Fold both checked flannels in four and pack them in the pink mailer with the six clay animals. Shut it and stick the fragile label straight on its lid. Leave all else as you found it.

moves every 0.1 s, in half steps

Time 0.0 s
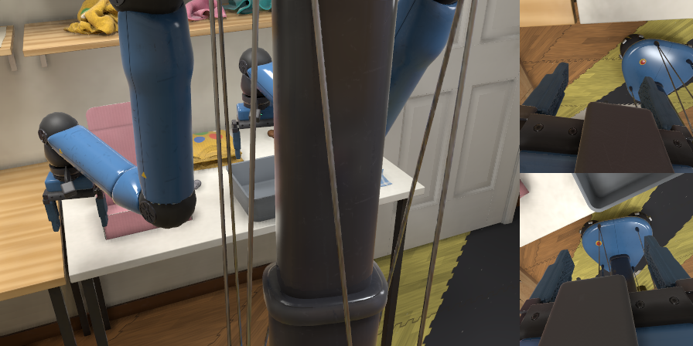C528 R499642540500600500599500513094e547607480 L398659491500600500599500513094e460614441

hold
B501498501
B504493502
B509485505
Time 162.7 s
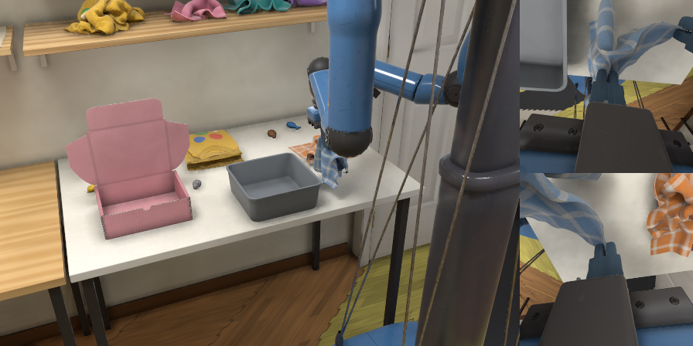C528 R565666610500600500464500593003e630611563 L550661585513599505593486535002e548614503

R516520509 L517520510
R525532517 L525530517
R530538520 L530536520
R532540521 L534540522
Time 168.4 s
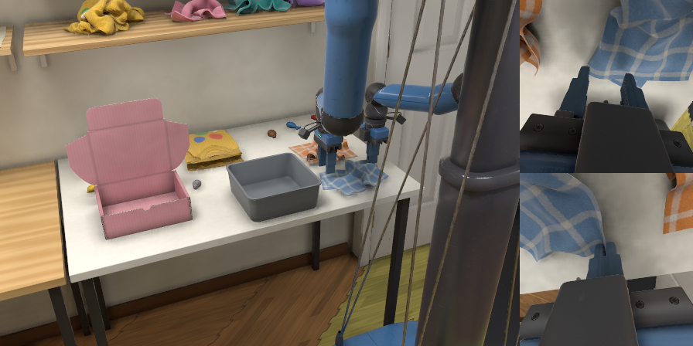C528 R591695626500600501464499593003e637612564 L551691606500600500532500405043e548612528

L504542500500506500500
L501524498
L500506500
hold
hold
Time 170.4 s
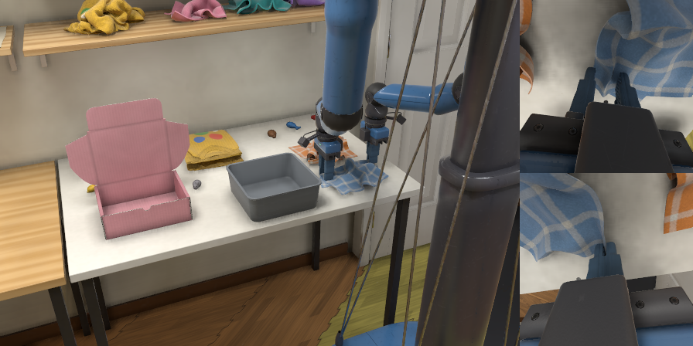C528 R591695625500600501464499593003e637612564 L551697607500600500530500404029e548611533

L498506503500500500495
L498506503
L498506503500500500496
L498506503
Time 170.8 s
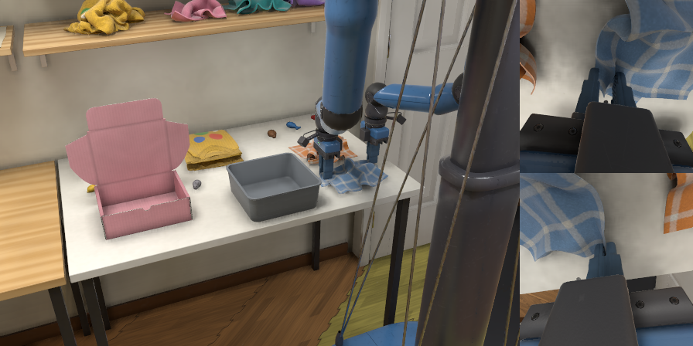C528 R591695625500600501464499593003e637612564 L551697608500600499530499404021e548611534

L498504503500500500496
L498506503
L498506503500500500495
L498504503
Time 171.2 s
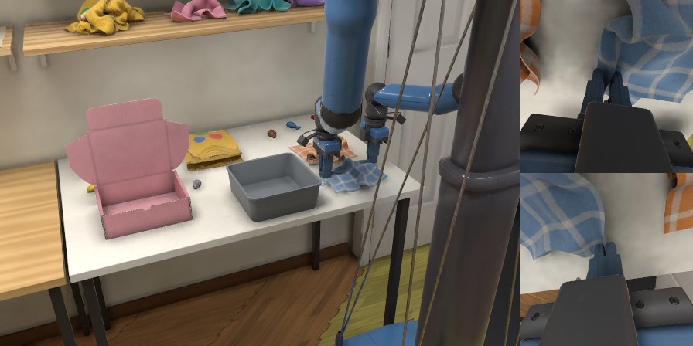C528 R591695625500600501464499593003e637612564 L551697609500600499530499405013e548611535

L498504503500500500497
L498506503
L498506503500500500497
R500500500 L498506503
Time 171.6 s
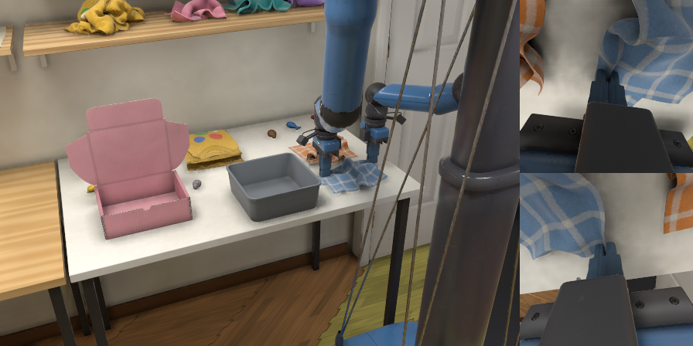C528 R591695625500600501464499593003e637612564 L550697610500600499530499405004e548611536

L498506503
L498506503
hold
L499506502
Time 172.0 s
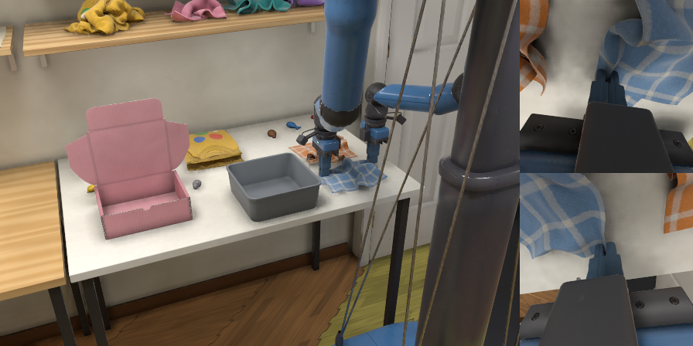C528 R591695625500600501464499593003e637612564 L550697611500600499530499405004e548610537

hold
hold
hold
R501486498 L497490494
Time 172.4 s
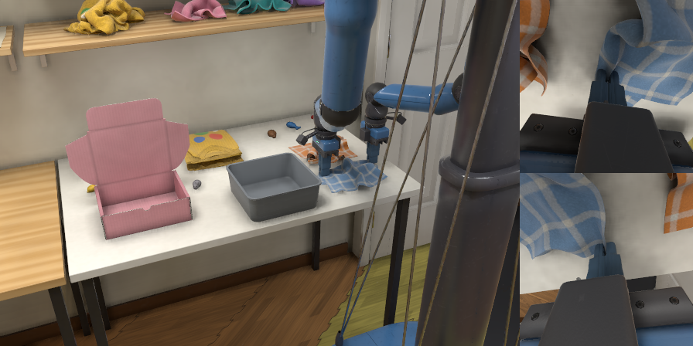C528 R591695625500600501464499593003e637612564 L550697611500600499530499405003e548610537

R503470495 L495472488
R506456490497502501500 L494456483503496499495
R509446484 L495446474
R510444478502500501500 L497442470502496501500
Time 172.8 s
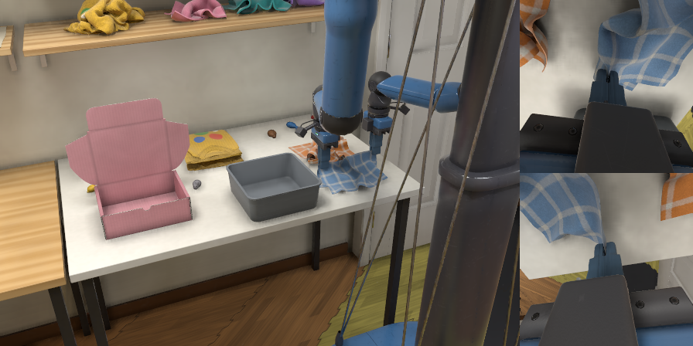C528 R593684623500600500464500593003e640613561 L549687606500600501532501405003e548612529

R512448472 L497444466502496501500
R514450469502500501500 L497446461502496501500
R515452467503500502500 L498448460503498502500
R515454462503500502500 L500450456503498502500
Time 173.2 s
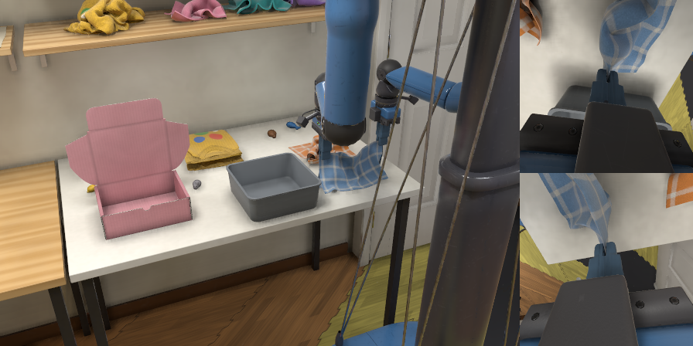C528 R596673616498600503464497593003e646614553 L548675598499600504534504406003e548614517

R516456461503500502500 L500454452502498501500
R517458459504500500500 L503454451502498501500
R517460459 L505456452503498502500
R516464461503500502500 L506462455503498502500
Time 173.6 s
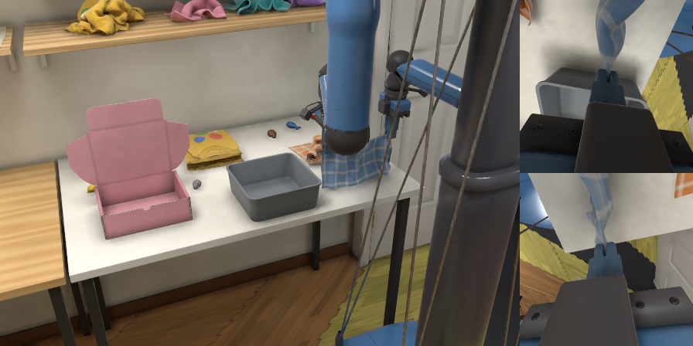C528 R599664607498600506464494593003e653614545 L549665587498600506535507407003e547614506

R514472464503500502500 L506468457504500500500
R513480470502500501500 L504476465
R509484477502500501500 L503482474502500501500
R505492487 L501490487
